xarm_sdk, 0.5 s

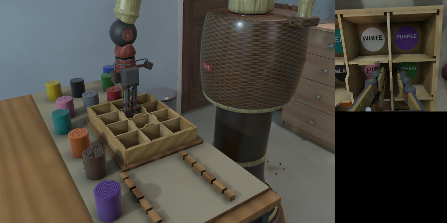R 524 28 803, 0 0 -100, 14 -99 0, 22. Base. Camera 757 877 1257, -36 -81 -45, -91 41 0
arm.set_servo_cartesian([524.4, 28.1, 802.8, 179.8, -0.1, 7.8])
arm.set_gripper_position(142)
base.move(0.0, 0.0, 0.0)

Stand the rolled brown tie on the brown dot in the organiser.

arm.set_servo_cartesian([524.3, 27.9, 845.8, 180.2, -0.3, 7.8])
arm.set_gripper_position(399)
